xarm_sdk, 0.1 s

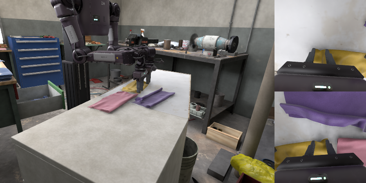R 485 -61 815, 2 0 -100, 10 -100 0, 36. L 453 132 815, 2 1 -100, 20 -98 0, 34. Base. Camera 923 -944 1160, -43 84 -34, 88 47 4
right.set_servo_cartesian([485.3, -60.6, 814.7, 179.9, -1.2, 5.6])
right.set_gripper_position(281)
left.set_servo_cartesian([452.5, 131.5, 814.8, -179.9, -1.2, 11.5])
left.set_gripper_position(264)
base.move(0.0, 0.0, 0.0)

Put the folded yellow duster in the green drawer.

right.set_servo_cartesian([485.1, -58.8, 813.5, 179.9, -1.3, 5.5])
right.set_gripper_position(258)
left.set_servo_cartesian([452.8, 129.5, 813.1, -180.1, -1.2, 11.5])
left.set_gripper_position(252)
base.move(0.0, 0.1, 0.0)
